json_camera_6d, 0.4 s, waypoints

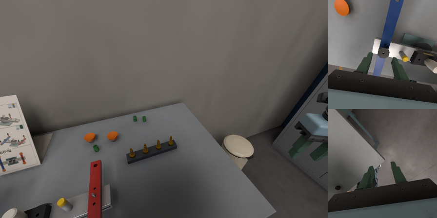R 384 123 363, 0 79 61, 99 10 -12, 45. L -513 272 252, 0 79 61, 93 -22 29, 51. Base. Camera 538, 0 -79 -61
{"right": {"position": [0.384, 0.123, 0.363], "rotation": [0.153, -0.605, 0.781, 0.988, 0.097, -0.119], "gripper": 0.045}, "left": {"position": [-0.513, 0.272, 0.252], "rotation": [-0.363, -0.567, 0.740, 0.932, -0.218, 0.290], "gripper": 0.051}, "base": [0.000, 0.000, 0.000]}

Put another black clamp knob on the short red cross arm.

{"right": {"position": [0.382, 0.122, 0.362], "rotation": [0.154, -0.606, 0.781, 0.988, 0.096, -0.120], "gripper": 0.045}, "left": {"position": [-0.514, 0.273, 0.252], "rotation": [-0.355, -0.566, 0.744, 0.935, -0.219, 0.279], "gripper": 0.051}, "base": [-0.013, 0.028, 0.034]}
